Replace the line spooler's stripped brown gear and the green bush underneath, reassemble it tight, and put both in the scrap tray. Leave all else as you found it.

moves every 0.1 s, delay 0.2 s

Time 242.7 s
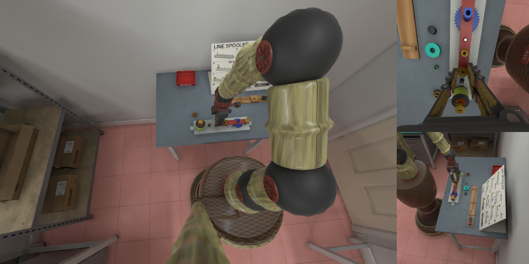C569 R528709346500600500510500401026e537547300

R500499500500559500500
R500499500500559501500
R500499500501559501500
R500499500501558501500
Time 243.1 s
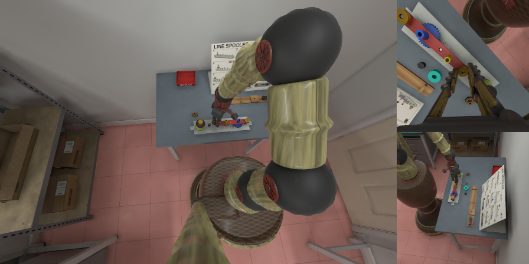C569 R528709346501600499430500428025e537547300

R500499500500558501500
R500499500500559501500
R500499500501559500500
R500499500501559500500
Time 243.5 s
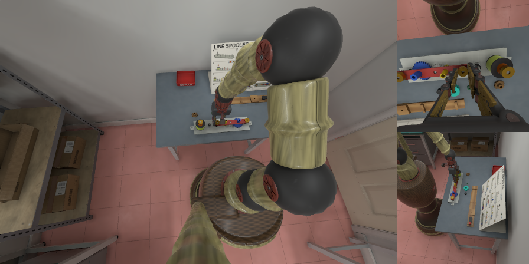C569 R528709346500600499400500507025e537547300

R500499500501558501500
R501499500500558501500
R501499500500559501500
R501499500501559501500
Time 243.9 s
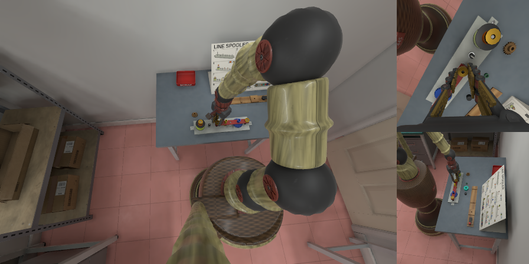C569 R528709346500600500442501581025e537546300

R501499500501559500500
R501499500501559500500
R501499500501558500510
R501499500500558500509
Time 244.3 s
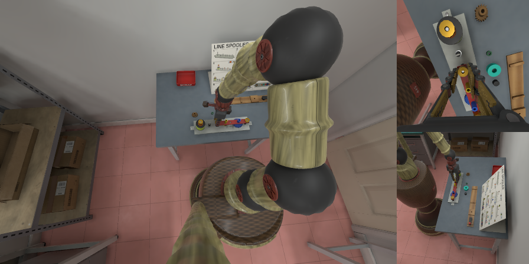C569 R528709346500600500526500597025e537546300

R501499500500555500500
R501499500501534500500
R501499500501512500500
hold
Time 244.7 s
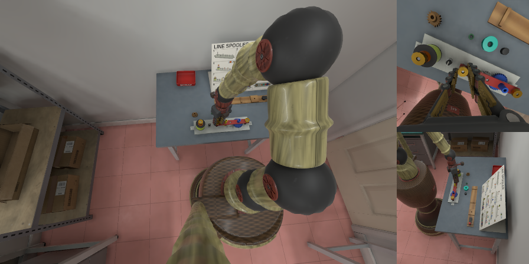C569 R528709346500600499588500548026e537546300

hold
hold
hold
hold
R501498499500476500500
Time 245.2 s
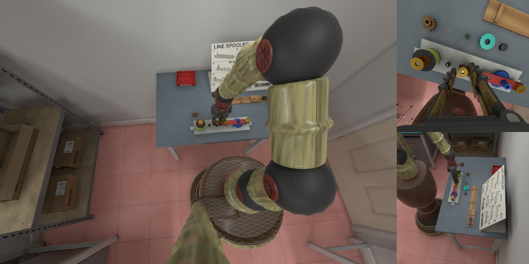C569 R528709346500600500590500544035e537546300

R501498499500451500500
R501498499500442500500
R501499499500442500500
R501499499500441500500
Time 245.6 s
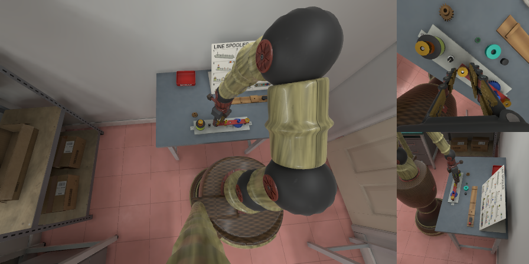C569 R528709346500600500561500580035e537546300

R501499499500441500500
R501498499500441500500
R501498499500441500500
R501498499500441500500
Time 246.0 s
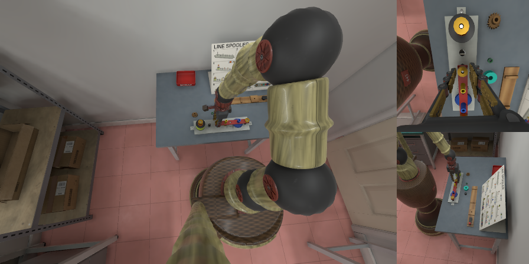C569 R528709346500600500477500597035e537547300

R501499499500442500500
R501499499500442500500
R501499499500441500500
R501498499500441500500
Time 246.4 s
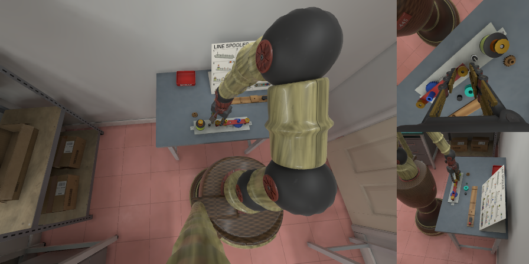C569 R528709346500600500411500545035e537546300

R501498499500441500500
R501498499500441500500
R501499499500442500500
R501499500500442500500
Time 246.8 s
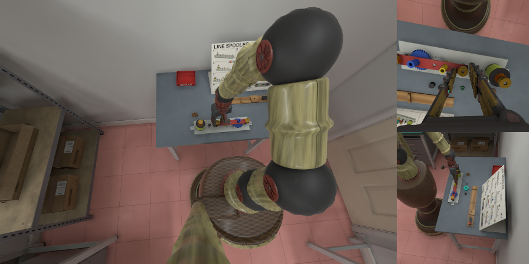C569 R528709346500600500409500459035e537546300

R501499499501441500500
R500498499501441500500
R500498499500442500500
R501498500500442500500
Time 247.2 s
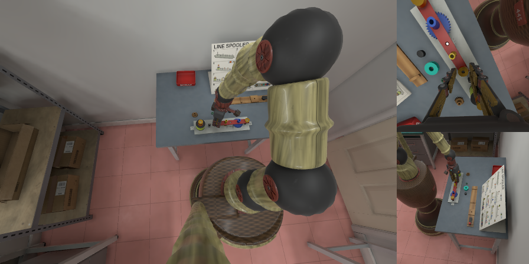C569 R528709346500600500473500404035e537547300

R501499499500441500500
R501499499500441500500
R501498499500441500484
R501498499501441500500
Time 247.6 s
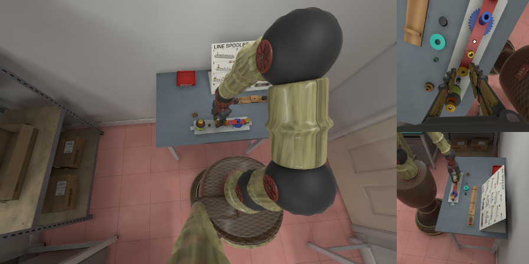C569 R528709346500600500557500418035e537547300

R501499499501446500500
R501499499500467500500
R501498499500493500500
R501498499500524500500
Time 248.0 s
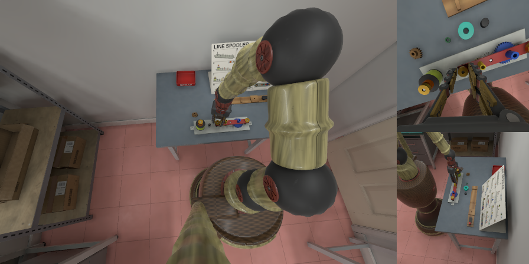C569 R528709346500600500599500485027e537547300

R501498499500547500500
R501498499500557500500
R501498499500559501490
R501498499500559501500
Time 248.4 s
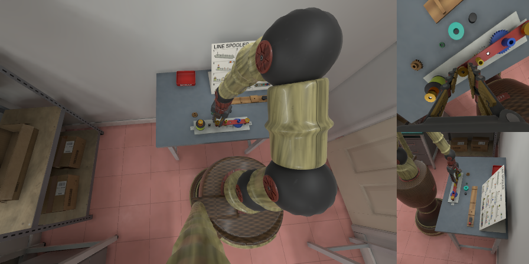C569 R528709346500600500583500445026e537547300

R500498499500558500500
R500498499500558500500
R500498499500559501500
R500498499500559501500
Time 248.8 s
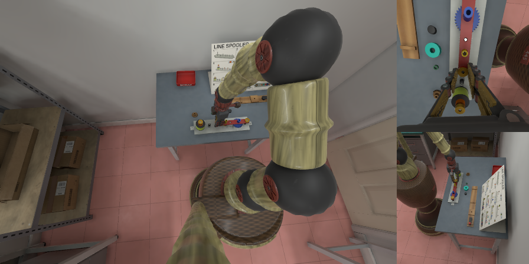C569 R528709346501600500511500401026e537547300

R500498499500559501500
R500498500500558501500
R500498500500558500500
R500498500500559501500
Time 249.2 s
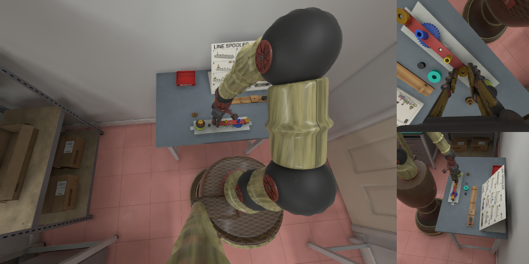C569 R528709346500600500430500428026e537547300

R500498500500559501500
R500498500500559501500
R500498500501559501500
R500498500501558500500
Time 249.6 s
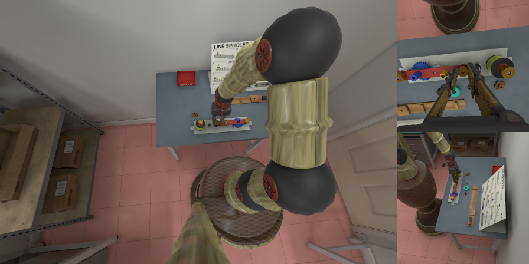C569 R528709346500600499400500508025e537547300

R500498500500558501500
R500498500500559501500
R501498500501559500500
R501498500501559500500
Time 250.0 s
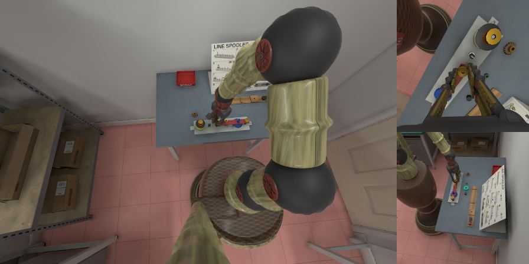C569 R528709346500600499442501581025e537547300

R501498500500559501500
R501498500500558501500
R501498500500558500510
R501498500500559500509
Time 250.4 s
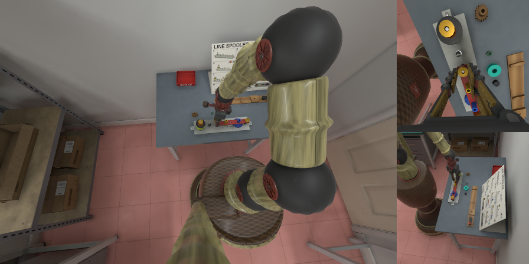C569 R528709346500600500526501597025e537547300

R501498500500555500500
R501498500500534500500
R501499499500512500500
hold
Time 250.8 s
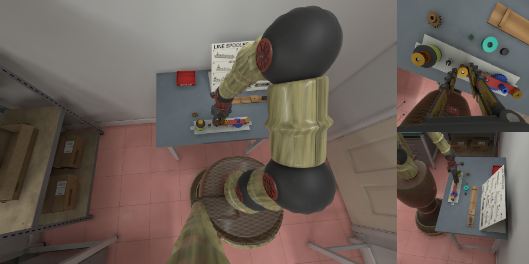C569 R528709347500600500588500548033e537546300

hold
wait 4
R501499498
hold
hold
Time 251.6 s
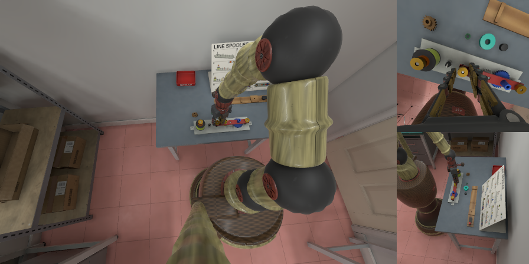C569 R528709346500600500590500544035e537546300

hold
R502498500500476500500
R502498500500451500500
R501498499500442500500
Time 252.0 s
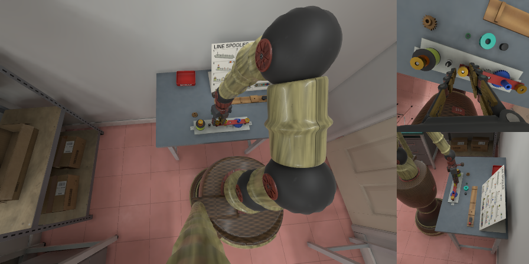C569 R528709346500600500588500548035e537546300

R501499499501442500500
R501499499501441500500
R501498499500441500500
R501498499500441500500
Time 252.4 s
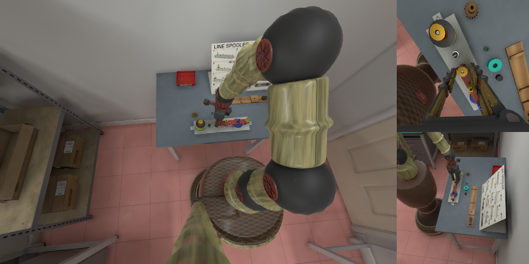C569 R529709346500600500521500598035e537546300

R501498499500441500500
R501499499500442500500
R501499500500442500500
R501499499500441500500
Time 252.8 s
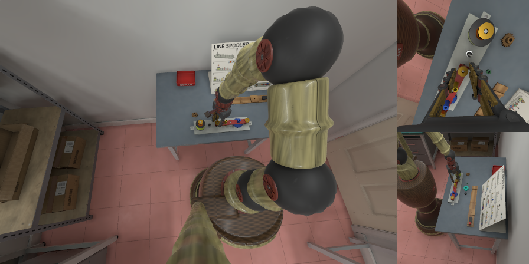C569 R529709346500600500438500578035e537546300

R501498499500441500500
R501498499501441500500
R501498499501441500500
R501499499500442500500
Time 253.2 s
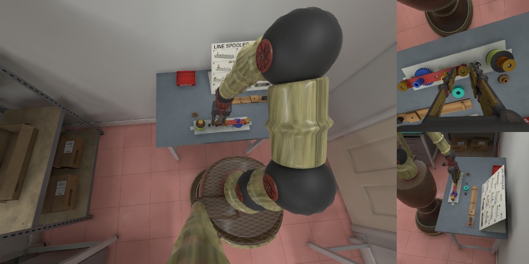C569 R529709346500600500400500502035e537547300

R501499500500442500500
R501499499500441500500
R501498499501441500500
R501498499501441500500
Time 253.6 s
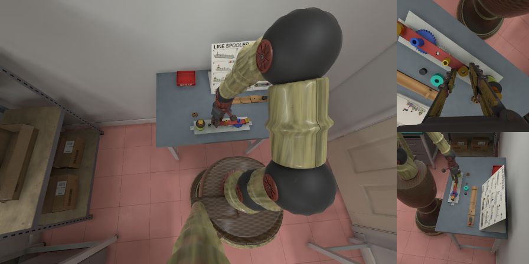C569 R529709346500600499434499424035e537547300

R501498499501442499500
R500499499500442499500
R500499499500441500500
R501499499500441500500
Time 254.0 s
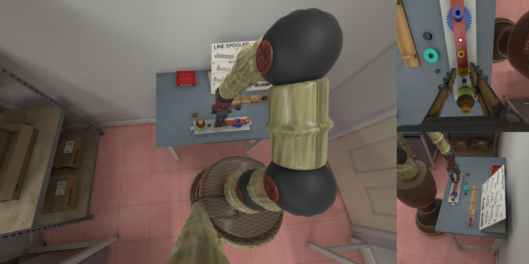C569 R529709346500600500516500401035e537547300

R502498499500442500484
R501498499500442500500
R501498499500445500500
R500499499500466500500
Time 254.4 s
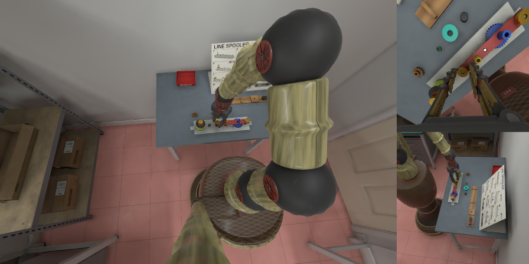C569 R529709346500600500586500450035e537547300

R501499499500493500500
R501498499500523500500
R501498499501545501500
R501498499501555501500
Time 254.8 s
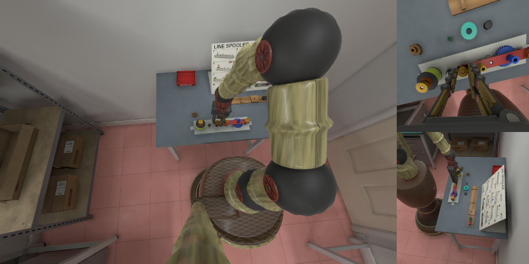C569 R529709346501600500598499482026e537547300

R501498499500556500500
R501498499499556500490
R501498499500556501500
R501498499500556501500
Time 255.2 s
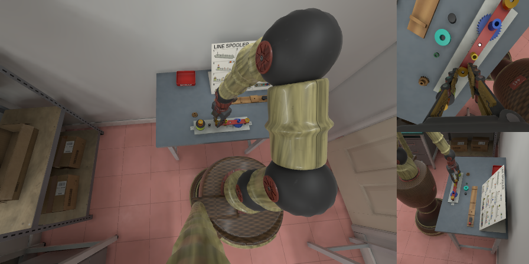C569 R528709346500600500556500417026e537547300

R501498499500556500500
R501498500500556500500
R501498500500556501500
R501498500500556501500
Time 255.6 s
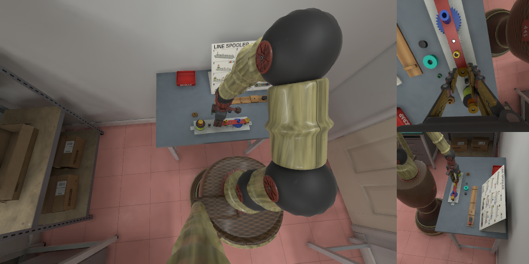C569 R529709346501600500475500403026e537547300

R501498500500556501500
R501498500500555501500
R501498500500555501500
R501498500500556501500
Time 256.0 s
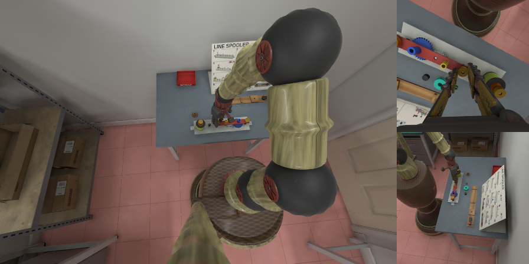C569 R529710346500600500411500454026e537547300

R501498500500556501500
R501498500500556501500
R501498500501552501500
R502498500501533500500
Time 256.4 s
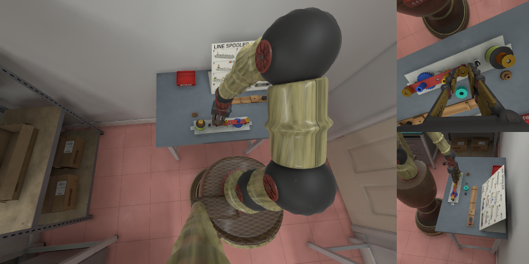C569 R529710346500600499406500534026e537547300

R502498500501512500500
hold
hold
R502498500501513500500
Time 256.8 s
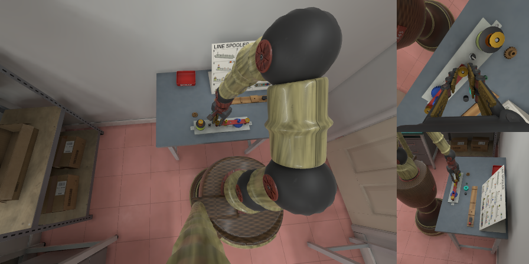C569 R529710346500600500427500568026e537547300

R502498500500526500500
R502498500500531500500
R502498500501532500500
R502498500501532500500
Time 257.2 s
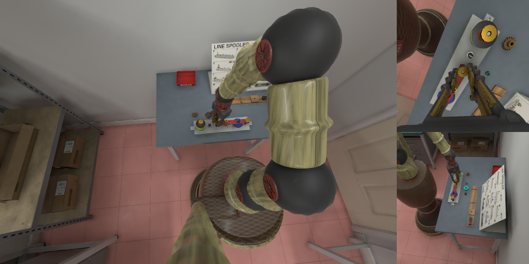C569 R529710346500600499446500584026e537547300

R502498500501532500500
R502498500501532500500
R502498500500531500500
R501498499500489500500
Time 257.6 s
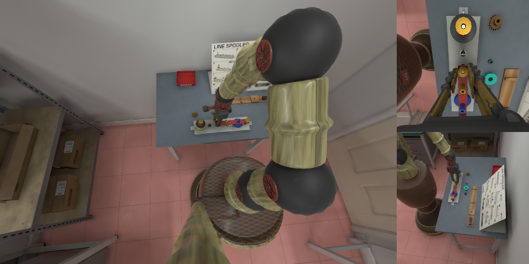C569 R529710346500600500491500600026e538547300

hold
hold
hold
hold
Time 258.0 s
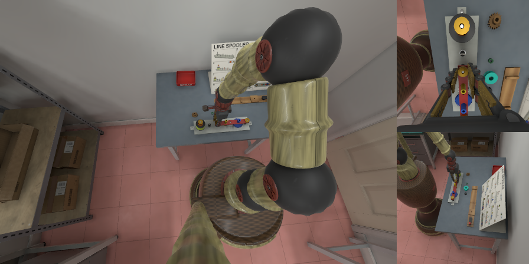C569 R528710346500600499488501599025e537547300

R501498499501506500500
R501498499501513500500
R501498499501516500500
R501498499501515500500
R501498499500509500500
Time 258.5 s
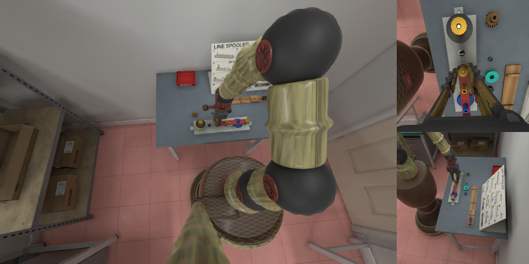C569 R528710346500600500496500600025e537547300

R501498499500504500510
R501498499500502500509
hold
hold
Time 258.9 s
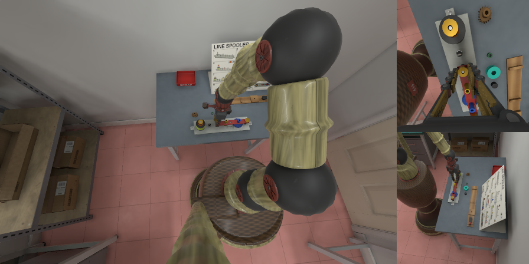C569 R528710346500600500509500600026e537547300

hold
hold
hold
R501492499
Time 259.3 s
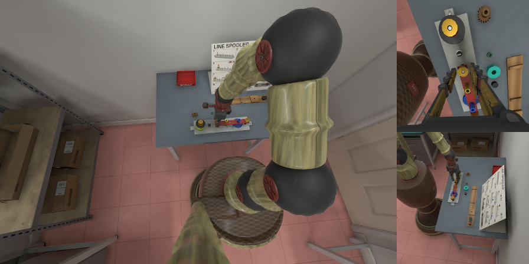C569 R528710346500600500510500599035e537547300

R501485500500498500520
R502479503500487500500
R504477506500473500500
R506481513500459500500
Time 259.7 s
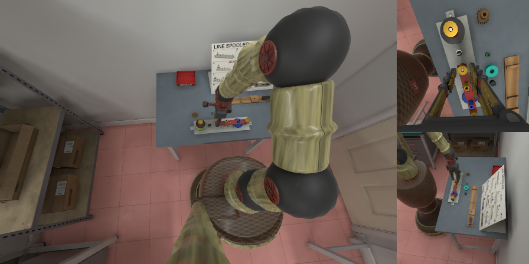C569 R528706346500600500507500600035e537545298

R507488519500449500500
R508495520500445500500
R508498520500444500500
R508499519500444499500
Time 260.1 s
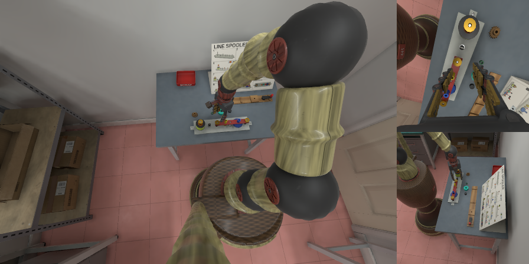C569 R530699353500600500445500584055e539542296

R508498518501445499500
R507499517501445500500
R507499517500444500500
R508503516500444500500
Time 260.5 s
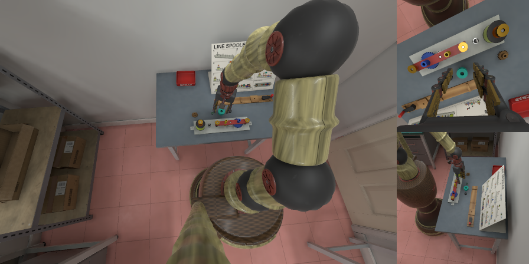C569 R533699361500600500401500516055e540544300

R507507515501445500500
R505512512501445500500
R504516508501445499500
R502518503501450499500
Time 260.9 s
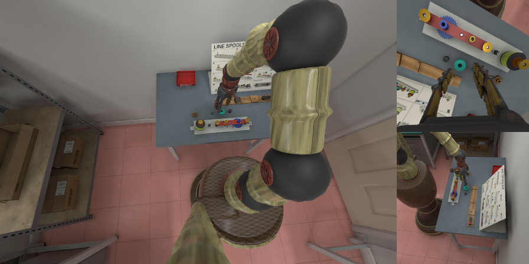C569 R536702368499600499422499438055e541548306

R501518500501456500500
R501515499501463500500
R501513499501471500500
R501510499500480500500
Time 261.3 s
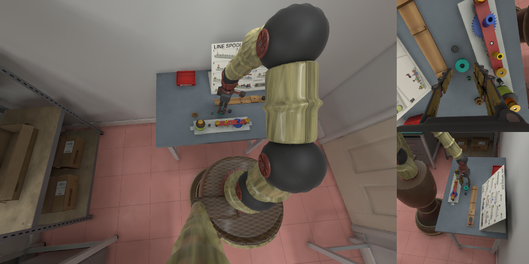C569 R537710370500600499482499402055e541553312

R501506499500488500500
R501502499501494500500
hold
hold
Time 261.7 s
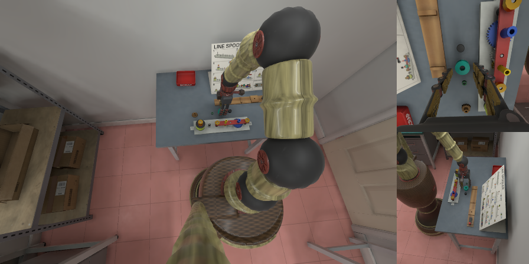C569 R537715370500600499509499400055e541556315

hold
R501503499
R502507500
R502511500
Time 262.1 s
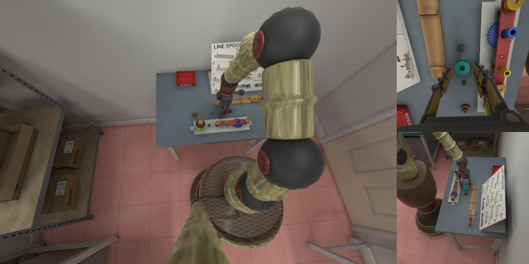C569 R537715370501600500510500401055e541556315

R502512501
R502510500
R502506499
R501502499
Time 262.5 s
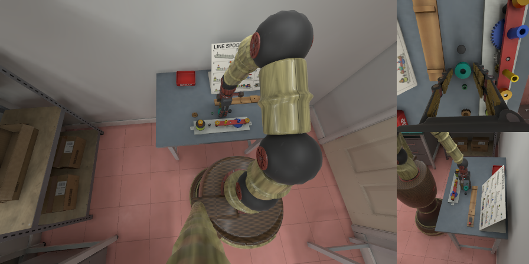C569 R537720370501600500510500401055e541559319

hold
hold
R501498499500500500480
hold
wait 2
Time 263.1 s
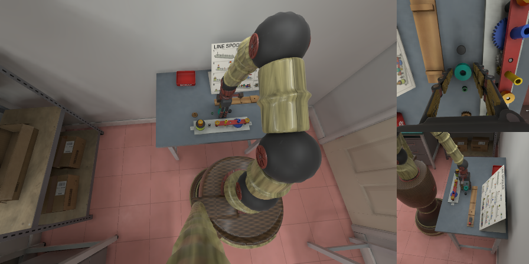C569 R537722370501600500510500401055e541560320

hold
hold
hold
hold
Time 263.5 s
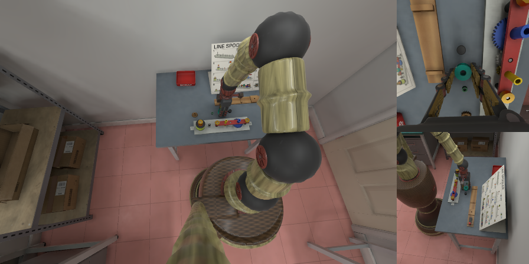C569 R537721370501600500510500401042e541560320

hold
R501499499500500501490
hold
R501499499500500500500
